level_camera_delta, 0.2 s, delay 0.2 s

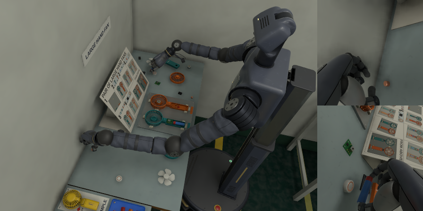R 31 1113 1274, -52 80 30, -50 0 -87, 39, tips 15 11 124, 15 85 125, 6 44 65, -9 41 58, -21 40 53. L -290 1121 653, -30 94 -16, 58 5 -81, 11, tips 18 -28 106, 18 -65 108, 6 -43 74, -10 -40 66, -21 -39 60. Base. Camera 1169, 4 76 64, 100 -6 0

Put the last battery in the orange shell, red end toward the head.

R548497442490530488485t501521497i502479497m500501498r499501498l500501498 L500500500500500500501t500501500i500500500m500500499r500500500l500500500 B500500500
